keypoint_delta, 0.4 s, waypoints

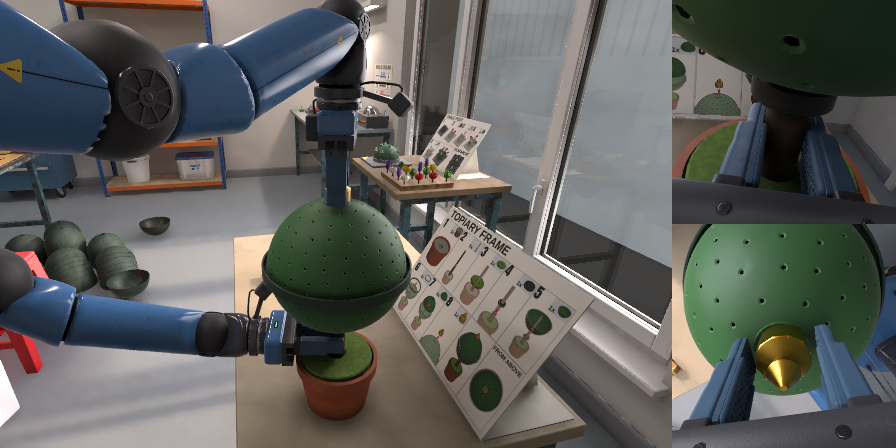R 5 183 563, 0 100 0, -10 0 -100, 48. L 4 459 562, 100 4 2, 2 0 -100, 29. Base. Camera 595, 0 39 92, 100 -1 0

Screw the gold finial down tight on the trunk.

R500500501481500457517500541 L500500500499501530500501471 B500500500
